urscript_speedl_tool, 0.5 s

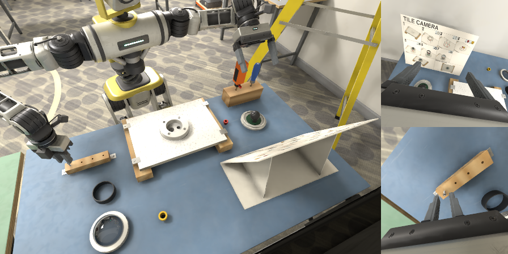R -451 630 366, 0 100 0, 100 0 -8, 24. L 229 367 567, 29 64 -71, -93 0 -38, 110. Base. Camera 705, 1 77 64, 100 -1 0

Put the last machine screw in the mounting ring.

speedl(in_tool([0.001, 0.001, 0.037, -0.01, 0.01, 0.00]), a=5) # right
rq_move(200) # right
speedl(in_tool([0.000, 0.000, 0.000, 0.00, 0.00, 0.00]), a=5) # left
rq_move(0) # left
set_base([0.000, 0.000, 0.000])
